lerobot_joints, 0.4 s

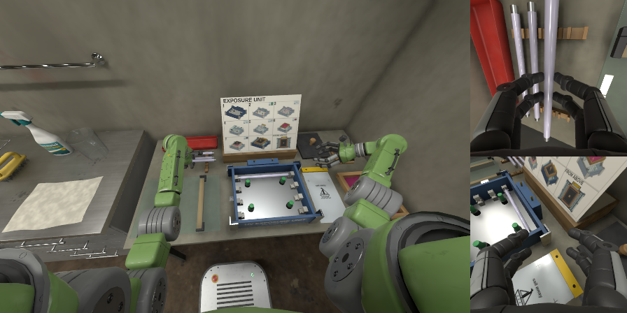R joints 48 35 38 19 97 -132 38, 565 -456 170, 38 66 -64, 86 -50 0, 62, tips 18 -39 146, 18 39 147, -18 39 147, -18 -39 147. L joints 0 6 52 42 27 -93 27, 662 202 70, 37 1 -93, -93 0 -37, 10, tips 19 13 146, 18 -13 145, -18 -13 145, -18 13 145. Torso joints 750. Base. Camera 111 -7 771, 63 -5 -78, -8 -100 0
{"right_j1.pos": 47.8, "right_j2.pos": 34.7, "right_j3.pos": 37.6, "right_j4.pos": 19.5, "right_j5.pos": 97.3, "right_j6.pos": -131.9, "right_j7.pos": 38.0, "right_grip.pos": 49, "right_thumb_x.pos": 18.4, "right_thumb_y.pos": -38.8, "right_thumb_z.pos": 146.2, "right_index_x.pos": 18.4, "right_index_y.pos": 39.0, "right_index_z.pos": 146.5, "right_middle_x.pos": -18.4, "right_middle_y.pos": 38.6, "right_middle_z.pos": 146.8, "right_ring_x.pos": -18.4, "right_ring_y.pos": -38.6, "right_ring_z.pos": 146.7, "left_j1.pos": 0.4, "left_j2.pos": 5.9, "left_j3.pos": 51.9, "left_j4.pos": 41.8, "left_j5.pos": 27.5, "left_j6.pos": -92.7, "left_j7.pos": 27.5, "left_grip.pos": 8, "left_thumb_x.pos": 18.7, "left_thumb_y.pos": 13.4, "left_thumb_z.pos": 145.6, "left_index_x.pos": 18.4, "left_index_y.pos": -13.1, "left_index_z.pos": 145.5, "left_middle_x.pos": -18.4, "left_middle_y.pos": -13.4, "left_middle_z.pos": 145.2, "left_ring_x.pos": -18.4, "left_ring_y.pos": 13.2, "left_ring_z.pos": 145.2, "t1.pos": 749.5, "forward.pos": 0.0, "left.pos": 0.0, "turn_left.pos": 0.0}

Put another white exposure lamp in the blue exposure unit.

{"right_j1.pos": 47.7, "right_j2.pos": 34.6, "right_j3.pos": 37.6, "right_j4.pos": 19.5, "right_j5.pos": 97.2, "right_j6.pos": -131.8, "right_j7.pos": 38.0, "right_grip.pos": 49, "right_thumb_x.pos": 18.4, "right_thumb_y.pos": -38.5, "right_thumb_z.pos": 146.2, "right_index_x.pos": 18.4, "right_index_y.pos": 38.7, "right_index_z.pos": 146.5, "right_middle_x.pos": -18.4, "right_middle_y.pos": 38.9, "right_middle_z.pos": 146.8, "right_ring_x.pos": -18.4, "right_ring_y.pos": -38.8, "right_ring_z.pos": 146.7, "left_j1.pos": -7.7, "left_j2.pos": -4.3, "left_j3.pos": 65.3, "left_j4.pos": 48.4, "left_j5.pos": 31.9, "left_j6.pos": -108.3, "left_j7.pos": 42.2, "left_grip.pos": 0, "left_thumb_x.pos": 18.7, "left_thumb_y.pos": 1.9, "left_thumb_z.pos": 140.9, "left_index_x.pos": 18.4, "left_index_y.pos": 4.4, "left_index_z.pos": 138.1, "left_middle_x.pos": -18.4, "left_middle_y.pos": 2.9, "left_middle_z.pos": 138.0, "left_ring_x.pos": -18.4, "left_ring_y.pos": -3.3, "left_ring_z.pos": 137.8, "t1.pos": 749.6, "forward.pos": 0.0, "left.pos": 0.0, "turn_left.pos": 0.0}
